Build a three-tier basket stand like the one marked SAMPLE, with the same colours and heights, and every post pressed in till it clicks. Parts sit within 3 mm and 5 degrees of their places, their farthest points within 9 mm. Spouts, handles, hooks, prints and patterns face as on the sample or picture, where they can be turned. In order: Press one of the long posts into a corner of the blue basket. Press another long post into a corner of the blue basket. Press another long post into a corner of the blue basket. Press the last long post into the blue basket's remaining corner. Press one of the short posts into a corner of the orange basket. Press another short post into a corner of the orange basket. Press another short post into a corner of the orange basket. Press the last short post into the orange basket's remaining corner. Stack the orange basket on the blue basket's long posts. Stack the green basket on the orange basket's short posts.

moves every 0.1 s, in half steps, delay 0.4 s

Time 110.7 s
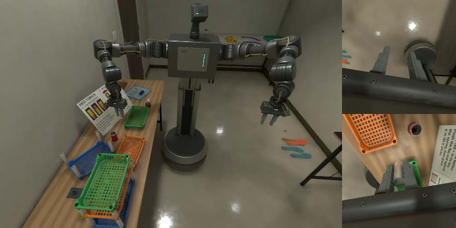C540 R422682449500600501402500521018e396592507 L635656410501600500402501520036e655573466

L496496505 B519500522
R497500503 B509500511
R496498507 L495496503
R496498507498502499500
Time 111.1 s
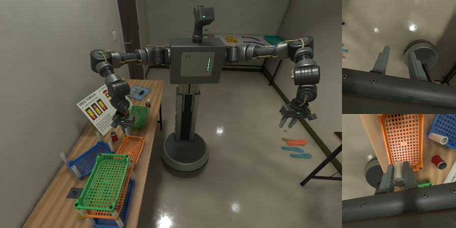C540 R439682414500600501400500507018e407592465 L656656406500600500400500506036e668573465

hold
hold
hold
hold
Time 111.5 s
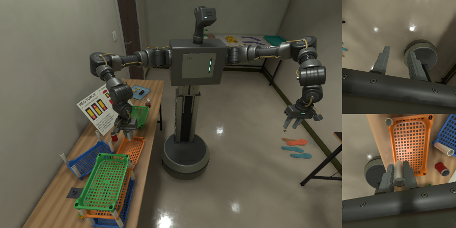C540 R442682408500600501400500505018e410593455 L659656405501600500400501504036e671573464

hold
hold
hold
hold
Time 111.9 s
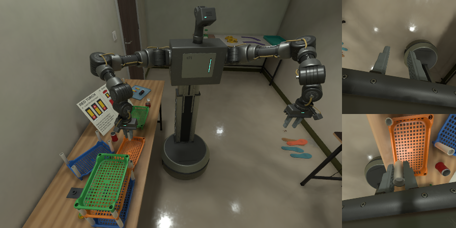C540 R443682408500600500400500505018e410593455 L660656405501600500400501503036e671573464

R493508496
R480518490
R463536484
R447552477
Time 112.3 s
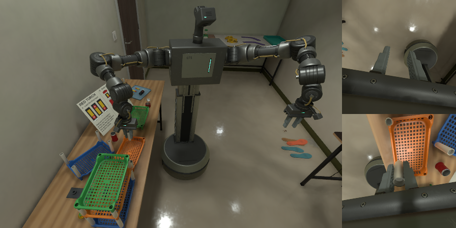C540 R443681408500600500400500505018e410593455 L660655406501600500400501503036e671573464

R436562471
R431566466
R431568466
R431566466
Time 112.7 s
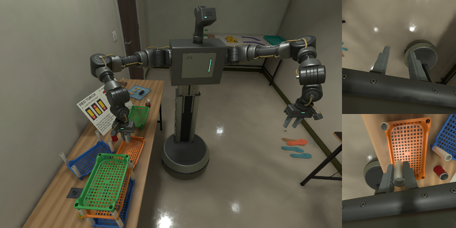C540 R438687406500600500400500505018e409595454 L660656406501600500400501503036e671573464

R434562469
R440556472
R456542480
R471528486
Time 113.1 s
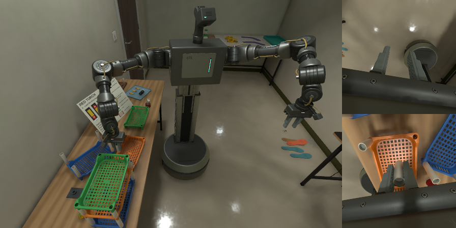C540 R424701399500600501400500505018e410602452 L660656406501600500400501503036e671573464

R487512494500502500500
hold
R502500501
hold
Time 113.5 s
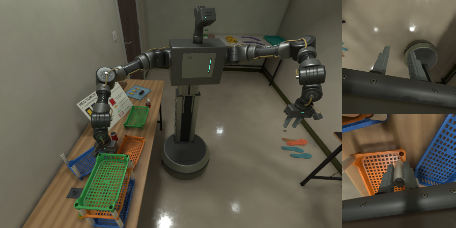C540 R412711394500600500400500505018e414610448 L660655406501600500400501503036e671573464

R500500500
R500508500
R500520500
R501530498497500501500
R501532498
